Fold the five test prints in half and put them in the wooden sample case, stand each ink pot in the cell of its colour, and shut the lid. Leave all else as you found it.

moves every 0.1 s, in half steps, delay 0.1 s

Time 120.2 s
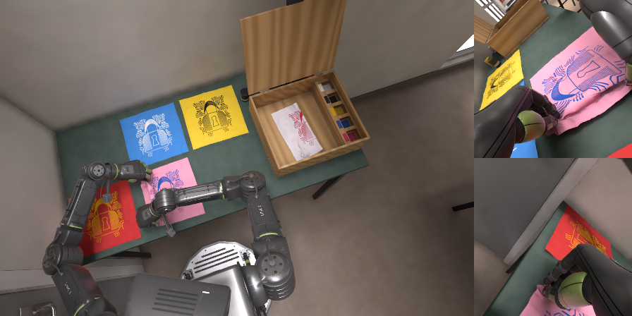C571 R417798288500600500405500468000t515538625i521552626m504549626r488547622l472549609e512749310 L401793329500600500405500469000t515442621i522434626m503438624r487441621l473440609e366742251

Rt502523491i499487495m501492496
Rt504534483i498482491m501489494
Rt505537481i497481491m502488494
hold
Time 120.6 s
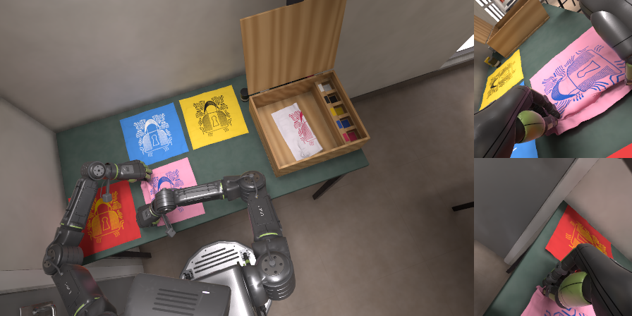C571 R417798288501600500405501468000t516539625i522549625m506549626r488547622l472549609e512749310 L401793329500600500405500469000t515442621i522434626m503438624r487441621l473440609e366742251

hold
Rt504536481i497481490m502489494
hold
hold
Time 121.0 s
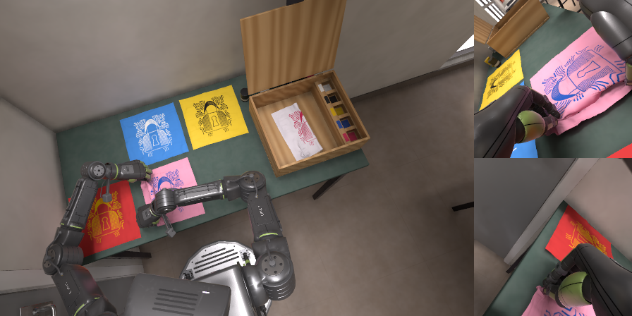C571 R417798288500600500405501468000t516541624i522549625m505548626r488547622l472549609e512749310 L401793329500600500405500469000t515442621i522434626m503438624r487441621l473440609e366742251

hold
hold
R503500497 L502494499
R505496497 L502490499
R504488499 L502486501
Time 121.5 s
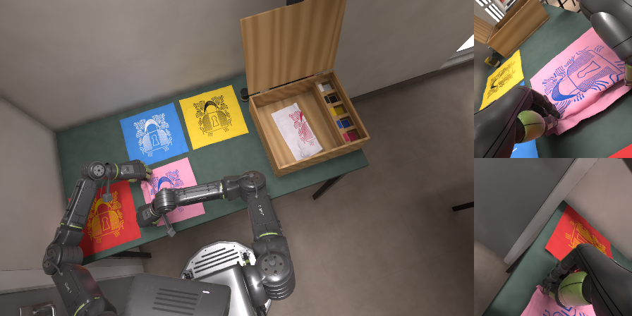C571 R417798288501600500405501468000t516541624i522549625m506549626r488547622l472549609e513749310 L401792329500600500405500469000t515442621i522434626m503438624r487441621l473440609e366742251

R504480499 L504484501
R506476500 L506480500
R506474500 L506478500
R506472500 L504478499
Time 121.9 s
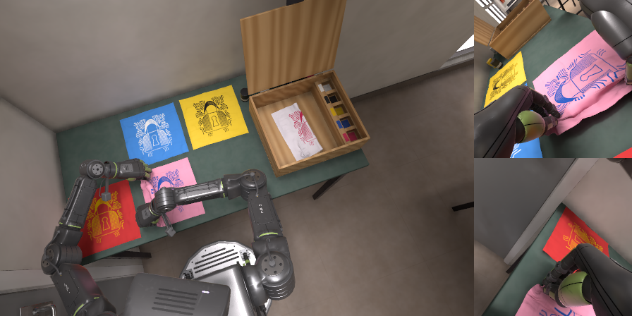C571 R418794289501600500405501468000t516541624i522549625m506549626r488547622l472549609e513747310 L402789329500600500405500469000t515442621i522434626m503438624r487441621l473440609e366741251

R506472500 L504480499
R506474502 L504480499
R506474502 L504480499
R504476499 L504482499
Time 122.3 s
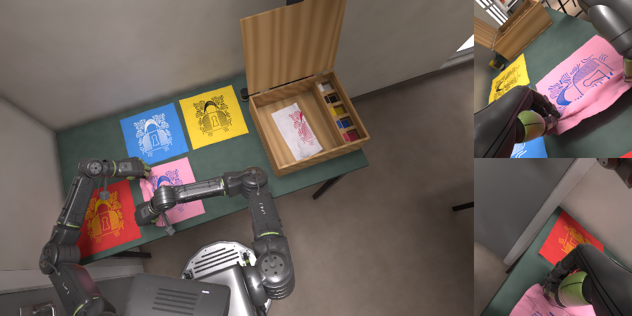C571 R418789289501600500405501468000t516541624i522549625m506549626r488547622l472549609e514745312 L402785329500600500405500469000t515442621i522434626m503438624r487441621l473440609e365739251

R502478499 L504484499
R502484499 L504486499
R504488499 L504490501
hold
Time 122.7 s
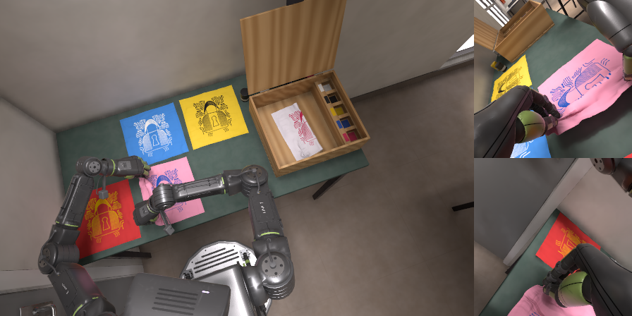C571 R419785289500600500405500468000t516541624i522549625m506549626r488547622l472549609e514743313 L402782329500600500405500469000t515442621i522434626m503438624r487441621l473440609e365738252

R502496499
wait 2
R502492499 L502492499
R504482499500498500500 L504488499
R509472498 L506482500500498500500
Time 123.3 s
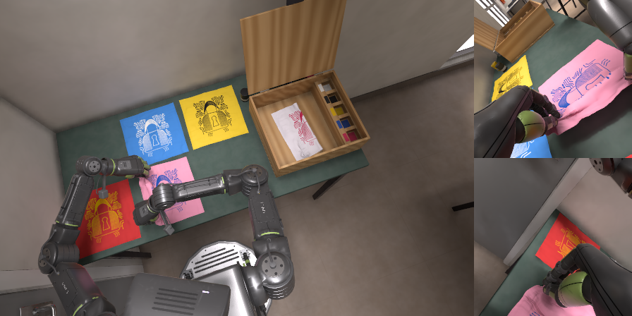C571 R419783289501600500405501468000t516541624i522549625m506549626r488547622l472549609e514742313 L403781330500600500405500469000t515442621i522434626m503438624r487441621l473440609e365737252

R511464499 L510476501
R512458502 L512470502
R514454502 L513468504
R515452500502498501500 L515466505
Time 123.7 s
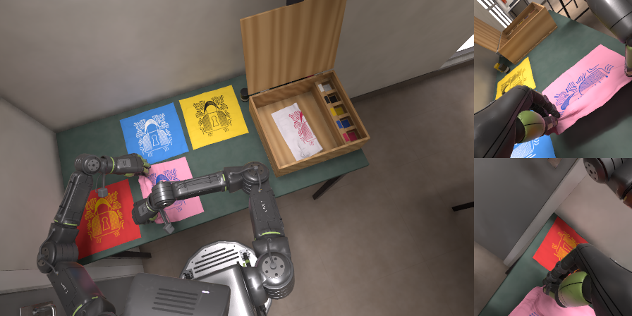C571 R421775289500600500405500468000t516541624i522549625m506549626r488547622l472549609e515738315 L404777330500600500405500468000t515442621i522434626m503438624r487441621l473440609e365735254

R516452501 L515464505500498500500
R518452501 L515464505
R518454503 L517464505
R518456503 L519464506
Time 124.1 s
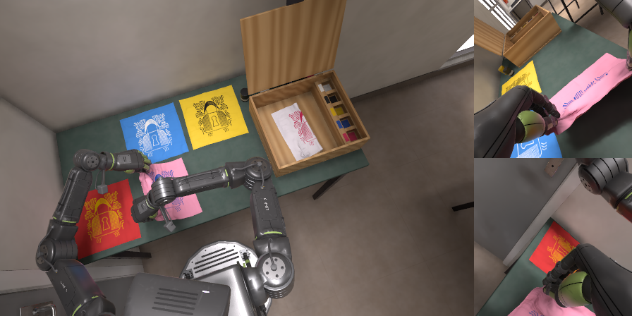C571 R424765290500600501406500467000t516541624i522549625m506549626r488547622l472549609e516733317 L407769332500600500406500467000t515442621i522434626m503438624r487441621l473440609e365733256

R520456504 L521462506
R524458505 L523462507e506478514
R525458506 L525462508
R527458506 L526462510
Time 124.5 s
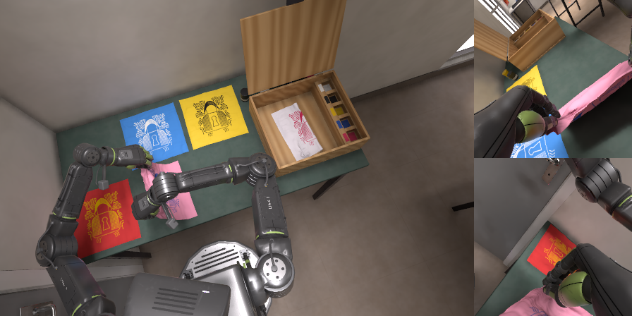C571 R427757291500600501406500467000t516541624i522549625m506549626r488547622l472549609e519729319 L411763333500600500406500467000t515442621i522434626m503438624r487441621l473440609e366730258

R529458507 L528462511
R529460507 L526460510
R529460507501498498500 L528460511
R529460507e521472506 L529460509
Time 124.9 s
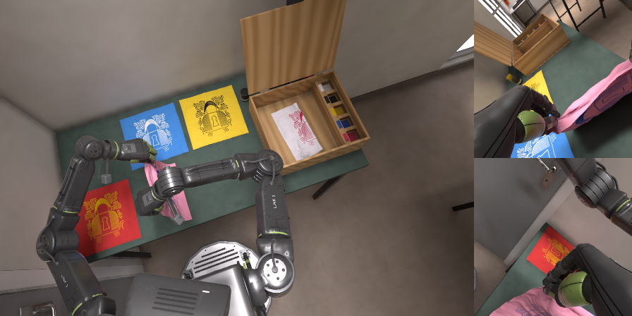C571 R434747293500600501406500467000t516541624i522549625m506549626r488547622l472549609e524724320 L417753336500600500406500467000t515442621i522434626m503438624r487441621l473440609e370724264

R527458506 L527458508
R525458506 L525458508
R524456505 L524458509
R524456505 L521458506
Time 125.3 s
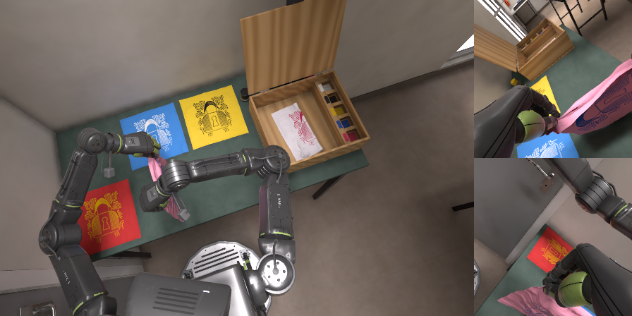C571 R440738295500600501406500466000t516541624i522549625m506549626r488547622l472549609e528718321 L423745338500600500406500467000t515442621i522434626m503438624r487441621l473440609e374720268

R521456506 L519456506
R520456504 L519456506
R518456503 L519456506
R516458503 L515460505
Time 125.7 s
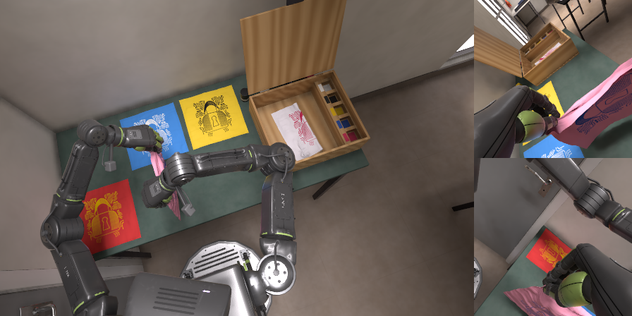C571 R444728296500600501406500466000t516541624i522549625m506549626r488547622l472549609e530713322 L427736340500600500406500467000t515442621i522434626m503438624r487441621l473440609e378714271

R513464504 L513464504e512474508
R510472503 L510472503
R506480500 L506482500
L502490499
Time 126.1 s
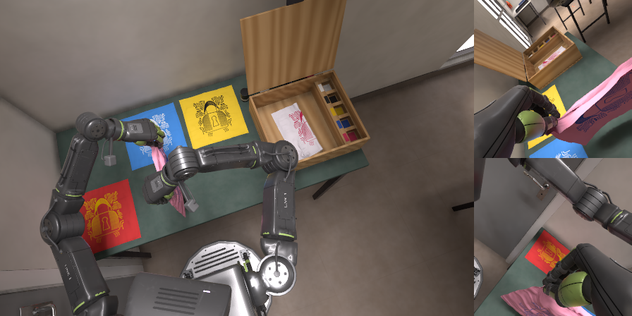C571 R447722297500600501406500466000t516541624i522549625m506549626r488547622l472549609e531710322 L430729341500600500406500467000t515442621i522434626m503438624r487441621l473440609e380710273

R501496498500502500500
hold
hold
R501498496
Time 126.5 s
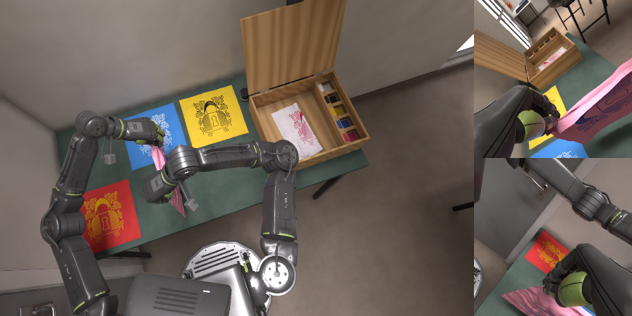C571 R447721297500600500406500466000t516541624i522549625m506549626r488547622l472549609e531709322 L430728341500600500406500467000t515442621i522434626m503438624r487441621l473440609e380710273

hold
L499500496
hold
hold
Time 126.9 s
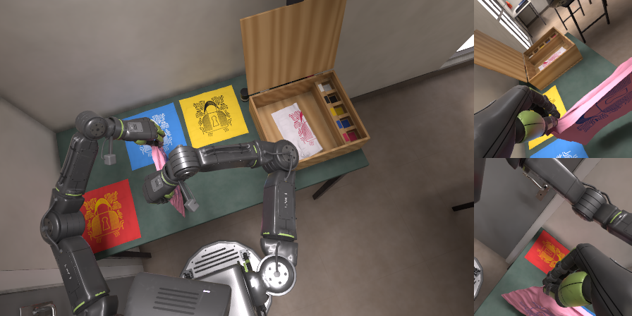C571 R447721297500600500406500466000t516541624i522549625m506549626r488547622l472549609e531709322 L430729341500600500406500467000t515442621i522434626m503438624r487441621l473440609e380710273

hold
hold
hold
R501494498 L501494498
R501482498e500482500 L501482498e502484501
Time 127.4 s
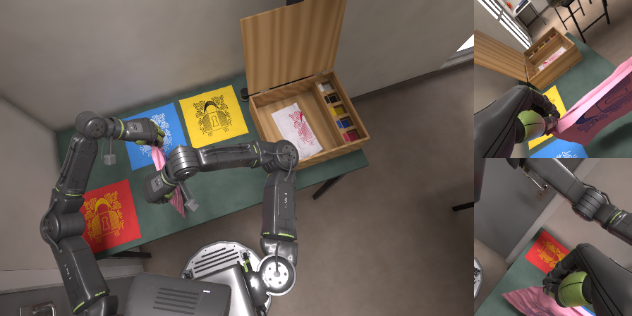C571 R447721297500600500406500466000t516541624i522549625m506549626r488547622l472549609e531709322 L430729341500600500406500467000t515442621i522434626m503438624r487441621l473440609e380710273

R499464496e498468499 L501464496e502468501
R501452496e498458501 L499450496e502458501
R501454498e498458499 L501452498e504458501
R501456498e498460499 L501458498e502460501
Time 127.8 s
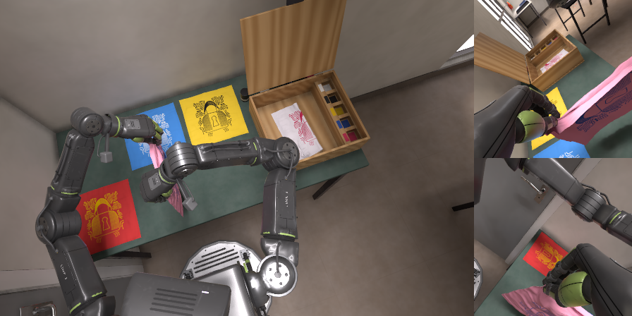C571 R447713297500600501406500466000t516541624i522549625m506549626r488547622l472549609e531701322 L430721341500600500406500467000t515442621i522434626m503438624r487441621l473440609e380702273

R501464498e499464502 L501464498e499464502
R501476498e500474500 L499474498e501472498
R501488496e502488501 Le502486501
hold
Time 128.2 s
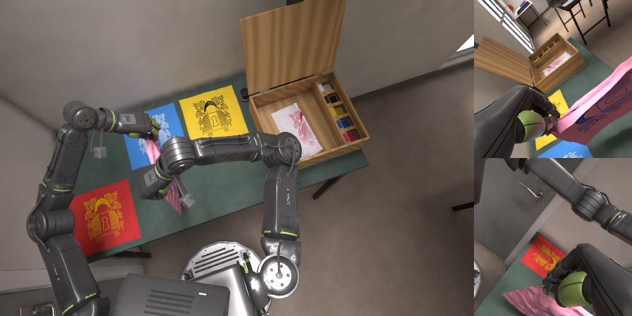C571 R447706297500600500406500466000t516541624i522549625m506549626r488547622l472549609e531695322 L430714341500600500406500467000t515442621i522434626m503438624r487441621l473440609e380695273

L501502496
hold
hold
hold
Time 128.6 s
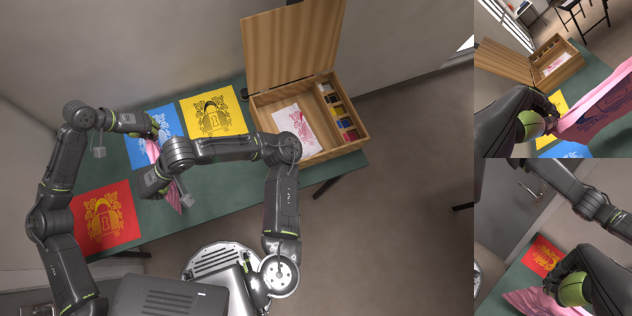C571 R447707297500600500406500466000t516541624i522549625m506549626r488547622l472549609e531695322 L430714341500600500406500467000t515442621i522434626m503438624r487441621l473440609e380696273

hold
B500499500
B501495500
R501498498 B502489500
B502481500
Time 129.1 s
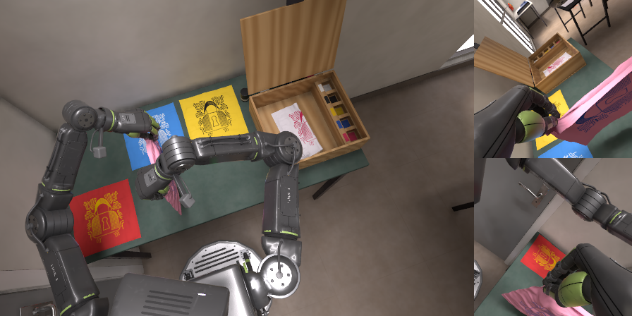C571 R447706297500600501406500466000t516541624i522549625m506549626r488547622l472549609e532695322 L430714341500600500406500467000t515442621i522434626m503438624r487441621l473440609e380696273

B503474500
B505467500
B506461500
B506456500
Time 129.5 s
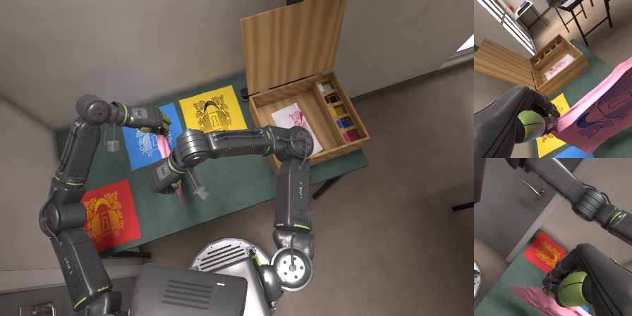C571 R457706302500600501406500466000t516541624i522549625m506549626r488547622l472549609e542695327 L440714346500600500406500467000t515442621i522434626m503438624r487441621l473440609e390696278

B507451500
B507447500
B508443500
B508441500
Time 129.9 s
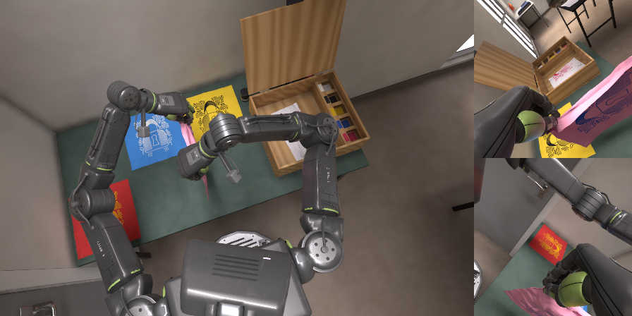C571 R476707312500600500406500466000t516541624i522549625m506549626r488547622l472549609e560695337 L458714356500600500406500467000t515442621i522434626m503438624r487441621l473440609e409696288

B509438500
B509436500
B509436499
B509437499
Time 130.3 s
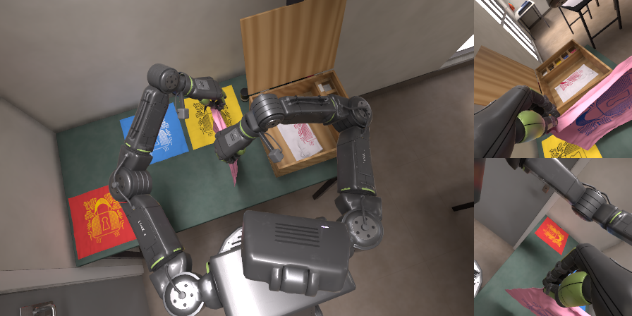C571 R500707325500600500406500466000t516541624i522549625m506549626r488547622l472549609e585695350 L483714369500600500406500467000t515442621i522434626m503438624r487441621l473440609e433696301

B509438500
B508440500
B508443500
B507447500
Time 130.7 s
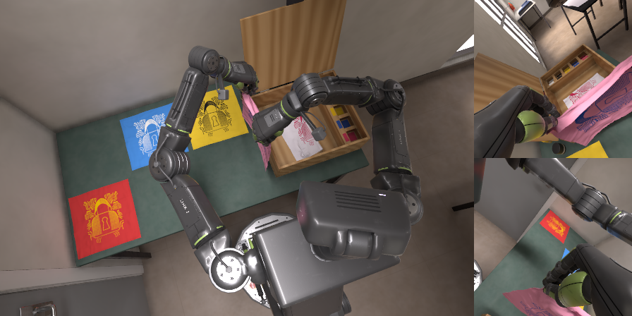C571 R528707339500600500406500467000t516541624i522549625m506549626r488547622l472549609e615695365 L511714383500600500406500467000t515442621i522434626m503438624r487441621l473440609e463696317

B507451500
B506455500
B506460500
B505467500
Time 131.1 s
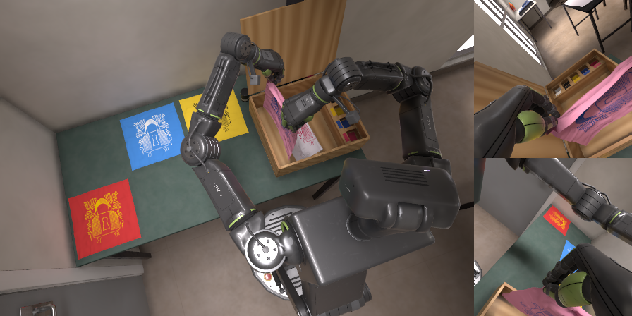C571 R547707349500600500406500467000t516541624i522549625m506549626r488547622l472549609e633695374 L530714393500600500406500467000t515442621i522434626m503438624r487441621l473440609e481696326

B504473500
B502480500
B501487500
hold
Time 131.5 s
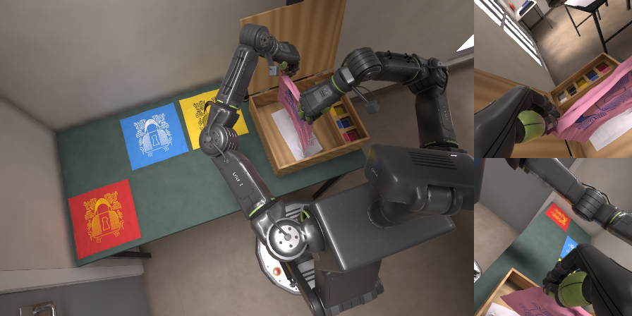C571 R557707354500600500406500467000t516541624i522549625m506549626r488547622l472549609e641695379 L540714398500600500406500467000t515442621i522434626m503438624r487441621l473440609e489696330

hold
hold
hold
hold
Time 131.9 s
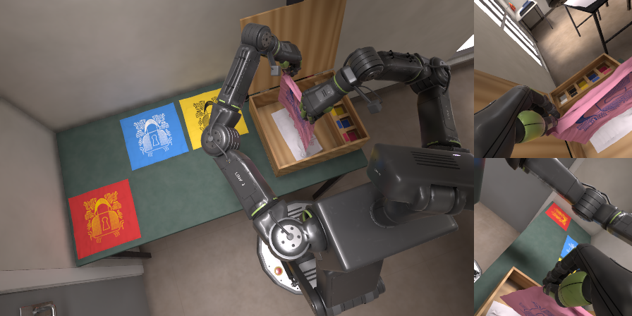C571 R556706354500600501406500466000t516541624i522549625m506549626r488547622l472549609e641695379 L539714398500600500406500467000t515442621i522434626m503438624r487441621l473440609e490696330

hold
hold
hold
hold
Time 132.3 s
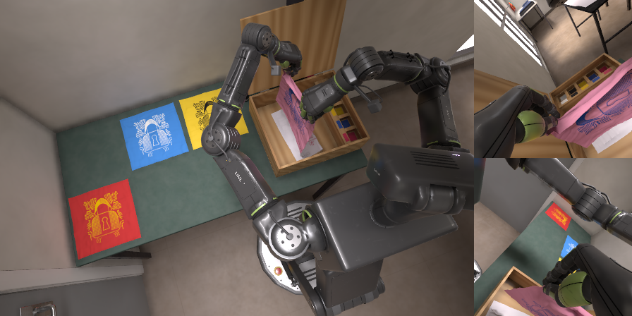C571 R557707354500600500406500467000t516541624i522549625m506549626r488547622l472549609e641695379 L540714398500600500406500467000t515442621i522434626m503438624r487441621l473440609e490696330

hold
hold
hold
hold
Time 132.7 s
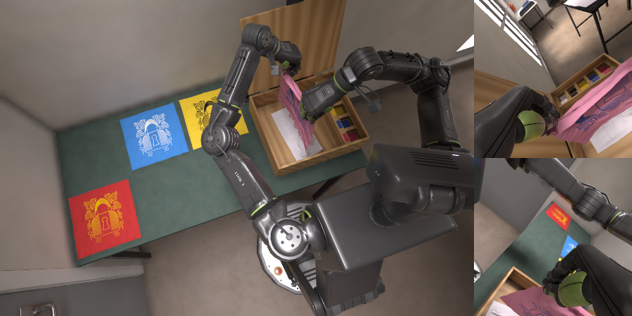C571 R557707354500600500406500467000t516541624i522549625m506549626r488547622l472549609e641695379 L540714398500600500406500467000t515442621i522434626m503438624r487441621l473440609e490696330

hold
hold
hold
hold
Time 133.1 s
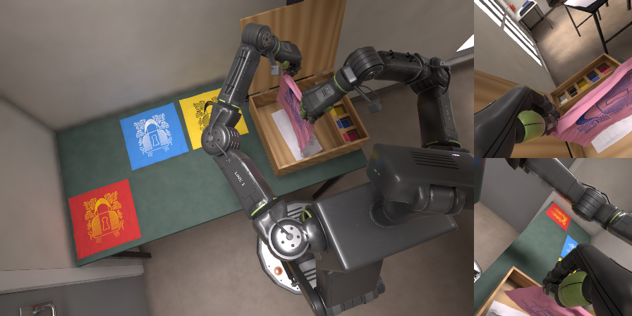C571 R557706354500600500406500467000t516541624i522549625m506549626r488547622l472549609e641695379 L540714398500600500406500467000t515442621i522434626m503438624r487441621l473440609e490696330

R495504496 L497502497
R489510495 L491506495
R483516493 L483512493
R480522492 L479518494
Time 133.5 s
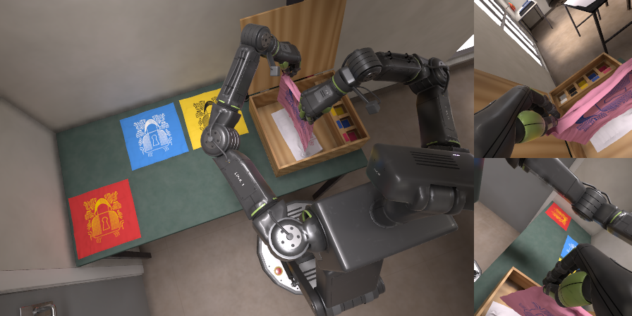C571 R555708354500600501406500467000t516541624i522549625m506549626r488547622l472549609e640696379 L538715398500600500406500467000t515442621i522434626m503438624r487441621l473440609e488697329

R475528492 L475524492
R475532492 L475528492
R478536491 L479530494
R481536492 L481530494
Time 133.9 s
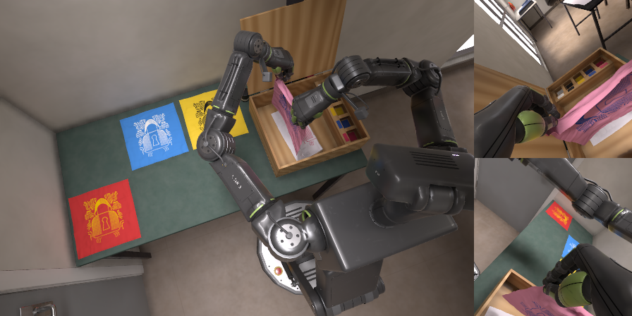C571 R551714353500600500406500467000t516541624i522549625m506549626r488547622l472549609e637699379 L534721397500600500406500467000t515442621i522434626m503438624r487441621l473440609e486700327

R487536494 L487532494
R491536495 L491534495
R495538494 L497536495
R499538496 L499536496
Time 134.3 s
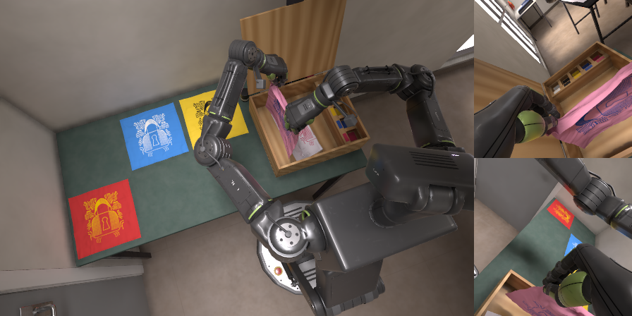C571 R547724352500600501406501467000t516541624i522549625m506549626r488547622l472549609e635705378 L530729396500600500406500467000t515442621i522434626m503438624r487441621l473440609e483706324

R502538499 L501540498
R502540499 L502542499
R502540499499500502500 L504542499
R506540500 L506538500
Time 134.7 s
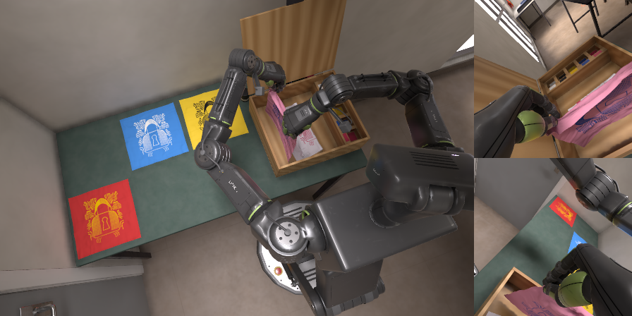C571 R547733352500600501406500467000t516541624i522549625m506549626r488547622l472549609e637710377 L530738396500600500406500467000t515442621i522434626m503438624r487441621l473440609e483711323

R514536502 L514534502e508512502
R524532505500500500500 L524532505
R529528507 L531530507
R533526510 L533526508
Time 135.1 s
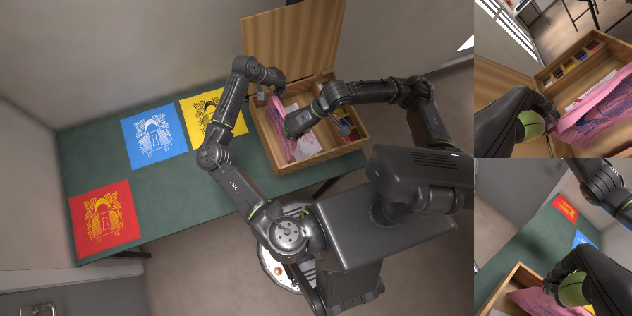C571 R550741353500600500406500467000t516541624i522549625m506549626r488547622l472549609e643715376 L533747397500600500406500467000t515442621i522434626m503438624r487441621l473440609e486714324

R534524510 L533524510
R534522510 L535524509
R533522510 L533522508
R531524509 L533522510
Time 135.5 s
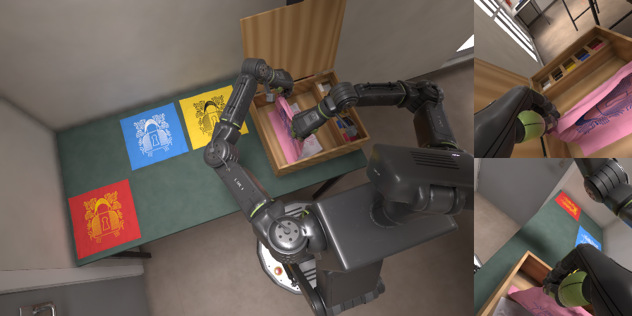C571 R558747356500600500406500467000t516541624i522549625m506549626r488547622l472549609e652718373 L541753400500600500406500467000t515442621i522434626m503438624r487441621l473440609e490717327

R533524510 L533522510
R533524510 L533524508
R531524509 L533524508
R531524507 L531524507
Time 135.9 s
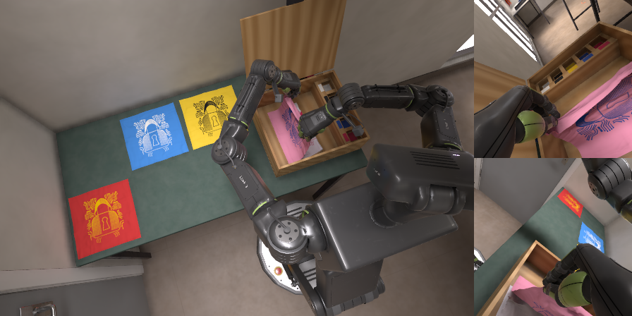C571 R565753358500600501406500467000t516541624i522549625m506549626r488547622l472549609e660720370 L548758403500600500406500467000t515442621i522434626m503438624r487441621l473440609e496719329

R531522507 L531524509
R531524509498500499500 L533524510
R531524509 L531524507
R531524509500500500500 L531524507
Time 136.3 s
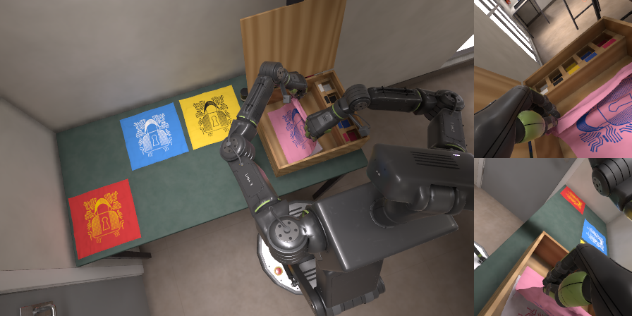C571 R572759361500600500406500467000t516541624i522549625m506549626r488547622l472549609e668722367 L555764405500600500406500467000t515442621i522434626m503438624r487441621l473440609e503721332

R529524509 L531524509
R529524509 L529522509
R527522508 L527520506
R521518506 L524518505
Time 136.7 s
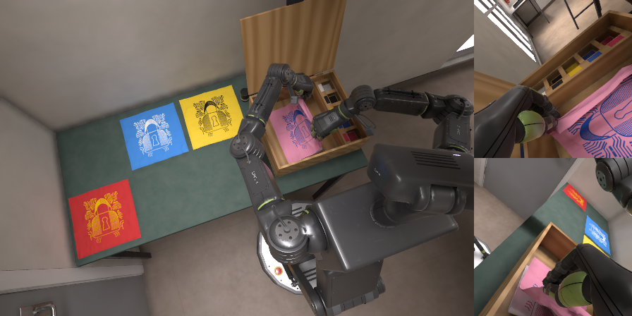C571 R578764363500600500406500467000t516541624i522549625m506549626r488547622l472549609e673722364 L561769407500600500406500467000t515442621i522434626m503438624r487441621l473440609e508722333

R515514505e514494494 L516514503
R510510501 L510508501
L504502499
hold
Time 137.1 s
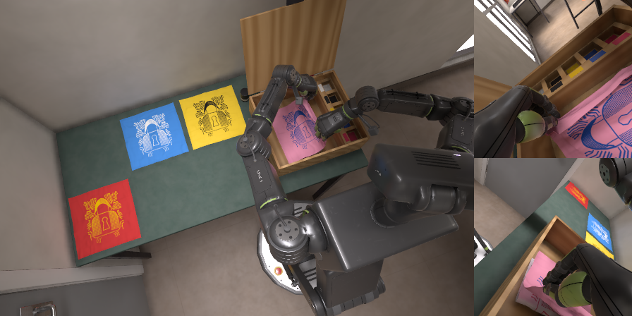C571 R582768364500600500406500467000t516541624i522549625m506549626r488547622l472549609e677722362 L566773409500600500406500467000t515442621i522434626m503438624r487441621l473440609e513723335

hold
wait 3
R497498497
hold
L497496497
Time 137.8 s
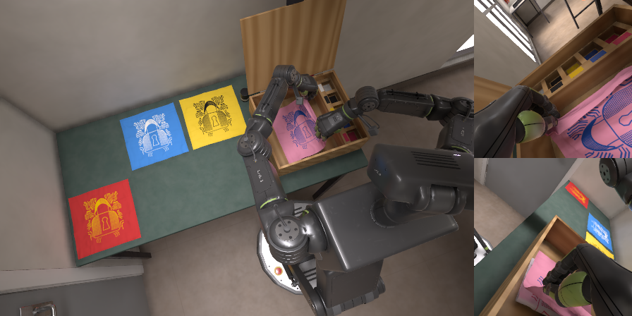C571 R582768364500600500406500467000t516541624i522549625m506549626r488547622l472549609e676722362 L566773409500600500406500467000t515442621i522434626m503438624r487441621l473440609e513723334

hold
hold
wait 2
R495500494 L495500496
R492504493 L491502495
